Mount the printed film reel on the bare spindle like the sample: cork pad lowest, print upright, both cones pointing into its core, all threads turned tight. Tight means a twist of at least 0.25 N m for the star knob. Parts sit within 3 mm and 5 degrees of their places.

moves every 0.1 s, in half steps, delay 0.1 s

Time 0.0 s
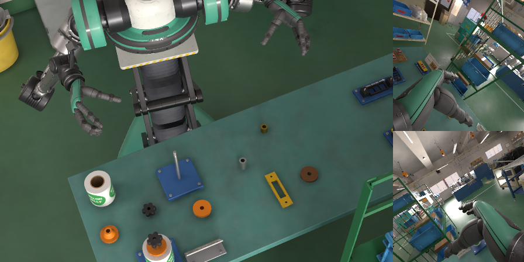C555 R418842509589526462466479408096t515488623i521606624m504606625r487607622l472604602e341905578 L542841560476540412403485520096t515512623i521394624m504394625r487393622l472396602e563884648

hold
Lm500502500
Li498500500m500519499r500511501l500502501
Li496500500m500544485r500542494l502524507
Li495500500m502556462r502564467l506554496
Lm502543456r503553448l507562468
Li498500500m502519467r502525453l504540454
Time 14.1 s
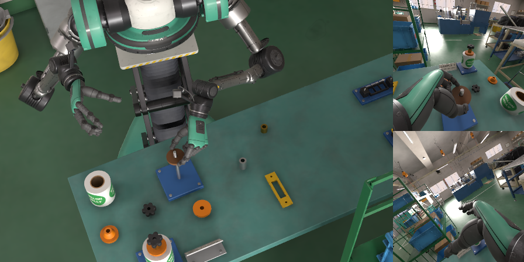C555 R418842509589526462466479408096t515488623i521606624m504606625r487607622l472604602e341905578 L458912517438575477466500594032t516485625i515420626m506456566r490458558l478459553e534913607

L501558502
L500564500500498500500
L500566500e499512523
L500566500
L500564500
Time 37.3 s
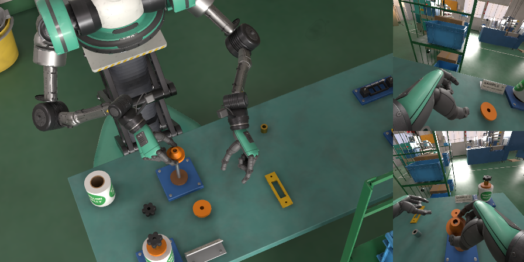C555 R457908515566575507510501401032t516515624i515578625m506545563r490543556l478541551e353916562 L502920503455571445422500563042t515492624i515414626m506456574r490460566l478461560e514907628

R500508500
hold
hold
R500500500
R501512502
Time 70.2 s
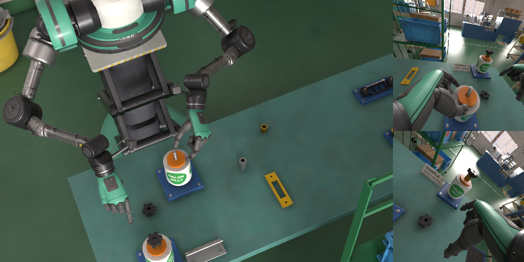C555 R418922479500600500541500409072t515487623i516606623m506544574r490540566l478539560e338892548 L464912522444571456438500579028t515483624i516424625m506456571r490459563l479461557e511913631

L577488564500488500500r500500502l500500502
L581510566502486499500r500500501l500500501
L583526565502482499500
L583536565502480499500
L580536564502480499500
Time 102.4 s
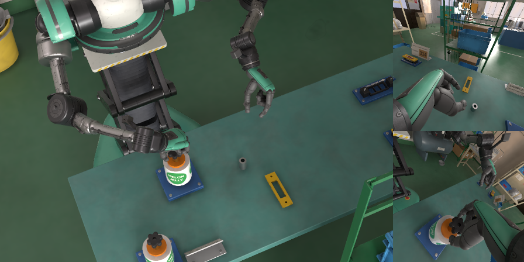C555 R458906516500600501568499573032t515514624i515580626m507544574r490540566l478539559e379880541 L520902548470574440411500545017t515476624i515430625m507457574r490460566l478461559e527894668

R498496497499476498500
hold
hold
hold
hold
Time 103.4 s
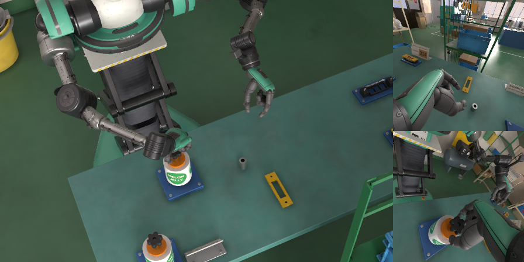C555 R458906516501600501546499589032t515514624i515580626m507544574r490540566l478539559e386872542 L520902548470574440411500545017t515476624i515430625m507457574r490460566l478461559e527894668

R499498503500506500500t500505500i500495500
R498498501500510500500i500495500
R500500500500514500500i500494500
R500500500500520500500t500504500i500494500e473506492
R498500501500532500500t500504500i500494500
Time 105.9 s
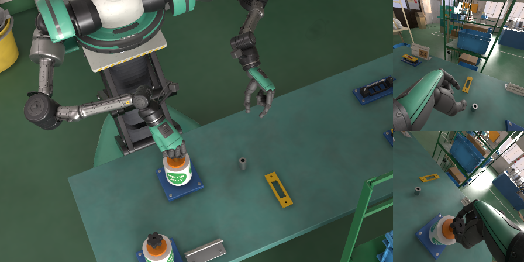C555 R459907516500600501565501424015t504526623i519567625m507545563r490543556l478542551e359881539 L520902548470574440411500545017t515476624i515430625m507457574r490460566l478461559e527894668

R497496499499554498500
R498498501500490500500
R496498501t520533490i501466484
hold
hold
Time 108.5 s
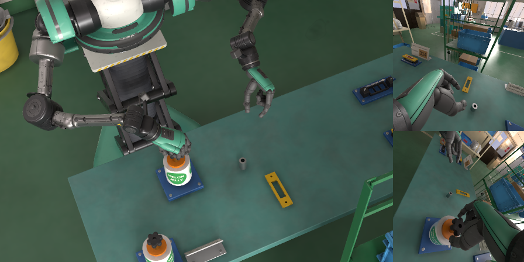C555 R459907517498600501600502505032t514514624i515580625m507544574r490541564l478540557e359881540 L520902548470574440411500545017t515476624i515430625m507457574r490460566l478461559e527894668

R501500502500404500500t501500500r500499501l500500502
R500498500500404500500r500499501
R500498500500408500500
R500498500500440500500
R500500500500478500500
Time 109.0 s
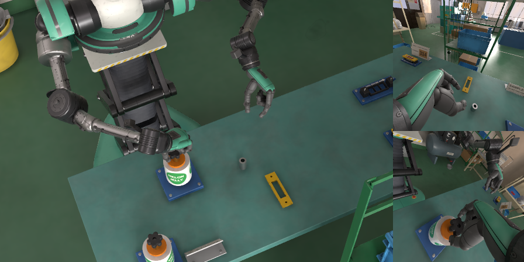C555 R459907517499600500561501579033t515514624i515580625m507544574r490540566l478540560e379876541 L520902548470574440411500545017t515476624i515430625m507457574r490460566l478461559e527894668

hold
hold
R496494498500504500500t499502500i500498500
R493490497500508500500t500505500i500495500
R495492496500510500500
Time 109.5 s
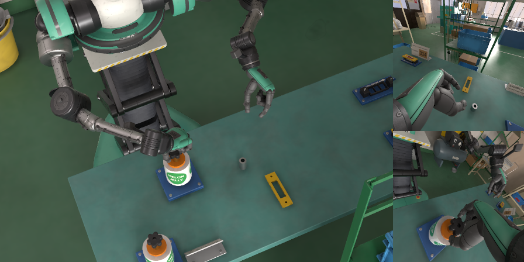C555 R458906516499600500559501580032t515514624i515579625m507544574r490540566l478540560e381875541 L520902548470574440411500545017t515476624i515430625m507457574r490460566l478461559e527894668

R497498499500514500500t500504500i500495500
R498500501500522500500t500504500i500499500
R500500500500532500500i500501500e462508494
R500500500498548501500t500504500
R500500500499564498500t500505499i501494499
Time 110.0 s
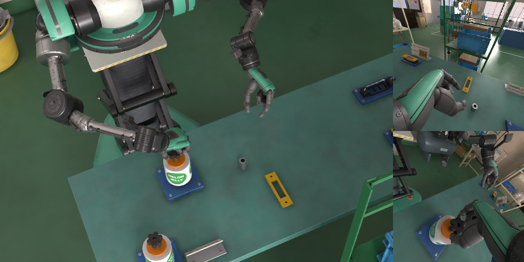C555 R458905516498600500576501565025t515520624i515576625m507544574r490540566l478540560e375876540 L520902548470574440411500545017t515476624i515430625m507457574r490460566l478461559e527894668

R498500501499572498500t501517496i502480496m500500498r500500498l501500498
R498498501500574500500t503529491i504468490m500500497r500500497
R500498500500574500500t506532489i504468488m500500497l501500497
R499498498499576498500t511533489i503468488m500500497r500500497
R498498494499578498500t517534489m500500497r500500497l501500498
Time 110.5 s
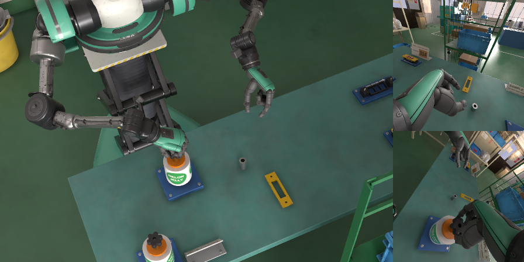C555 R458906517498600501600502505018t502523622i518570624m507544571r490540563l479540557e360881540 L520902548470574440411500545017t515476624i515430625m507457574r490460566l478461559e527894668

R499500496500482500500t522534489m500500497l501500498
Rt526534488i504471489m500500497r500500497l500500498
hold
Ri501471489m500500497r500501497l500500498
Rt514532488i497469487m500500497r500501497l500501498
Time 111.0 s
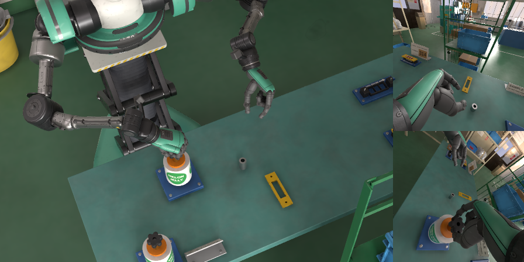C555 R458906515499600500600501506016t512525623i525569625m507544567r490540560l479540554e359881540 L520903547470574440411500545017t515476624i515430625m507457574r490460566l478461559e527894668

R501500509501506502500
R501500497500526500500t520534488i503472490m500501498r500501498l500501498
R501500497500498500500t523535488i504474491
R499500498t525536487r500501499l500501499
hold
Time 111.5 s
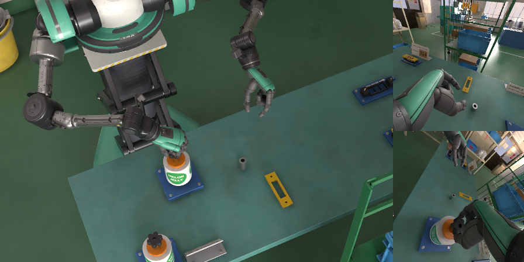C555 R458906517499600501600501509018t507523623i515568624m507545563r490541556l478541551e359881540 L520902548470574440411500545017t515476624i515430625m507457574r490460566l478461559e527894668

hold
Rr499502499
Rt515527492i503480494r500501500
R500502500500502500500t507509499i501493499
R500502500500498500500t500499500i500501500r500499500
R499502503500496500500i499501500r500499500
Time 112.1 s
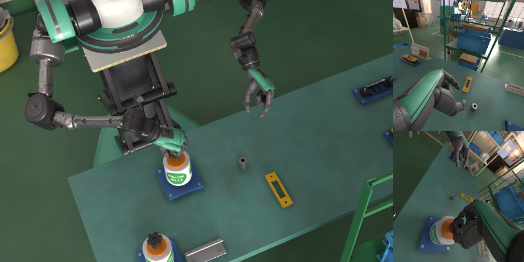C555 R458906517498600501599501510019t507522623i515569625m507545563r490543556l478542551e360881540 L520902548470574440411500545017t515476624i515430625m507457574r490460566l478461559e527894668

R498502501500496500500t500498500i499502500
R500500500500494500500t501498500i499502500
R500496500500494500500t503493500i500506500m500500502r500499502l500499501
R500478500500496500500t506488500i500513500m500499505l500500503
R498458501500500500500t507490501m500500506r500499506l501498505
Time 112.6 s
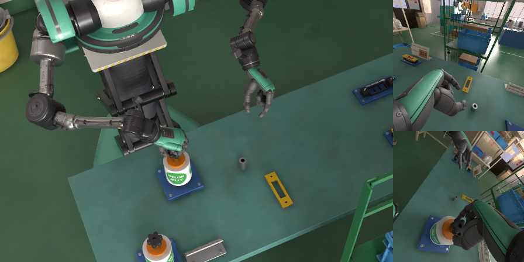C555 R458905517498600501599502516027t508517623i514574625m507545564r490541557l478541552e361881540 L520902548470574440411500545017t515476624i515430625m507457574r490460566l478461559e527894668

R488452511500510500500t505496501i500506501m500500506r500499504l501499503
R479456522499518498500m500500506l501498504
R466466532500526500500i501499500r500500502
R461474539500534500500t501501500m500499503r500500502l501499503
R459478543500536500500t501501500r500500502l500500502
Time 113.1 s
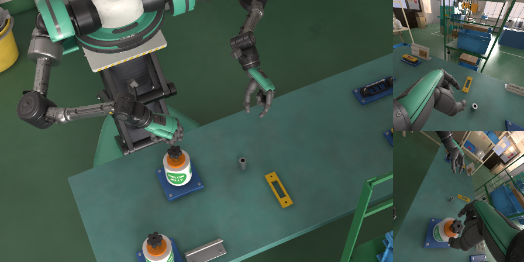C555 R452894523499600500600501500037t514510624i515582625m507544573r490540562l479539557e355878539 L520902548470574440411500545017t515476624i515430625m507457574r490460566l478461559e527894668

R459478543502536499500r500500502
R459478543503536501500r500500502l500500501e451484507
R458480541501536502500
R459480540501536502500r500500502
R463480538500534500500
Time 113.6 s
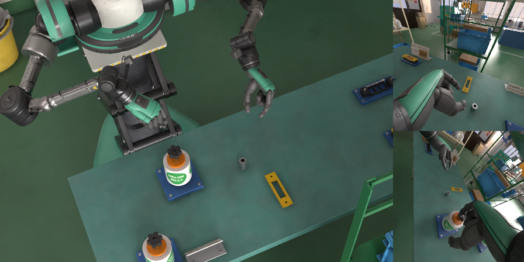C555 R441889534499600501594501466036t515511624i515582625m507543574r490540565l479539559e341875541 L520902548470574440411500545017t515476624i515430625m507457574r490460566l478461559e527894668

R470484530500526500500
R479488522501518502500
R489494512501510502500
hold
hold
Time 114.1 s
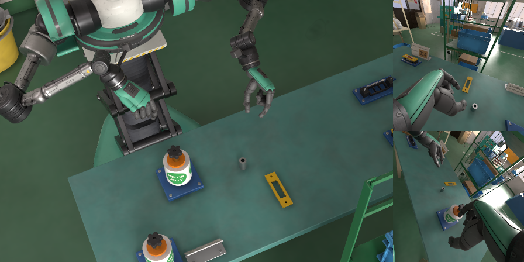C555 R435886540500600501586501449036t515511624i515582625m507543574r490540566l479539559e336872542 L520902548470574440411500545017t515476624i515430625m507457574r490460566l478461559e527894668

hold
hold
hold
hold
hold
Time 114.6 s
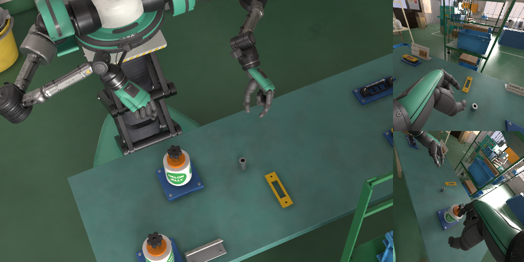C555 R435886540499600501586501449036t515511624i515582625m507543574r490540566l479539559e337872542 L520902548470574440411500545017t515476624i515430625m507457574r490460566l478461559e527894668

hold
hold
hold
hold
hold
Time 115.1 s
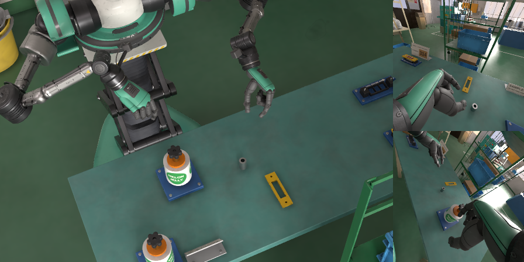C555 R435886540499600501586501450036t515511624i515582625m507543574r490540566l479539559e337872542 L520902548470574440411500545017t515476624i515430625m507457574r490460566l478461559e527894668

done
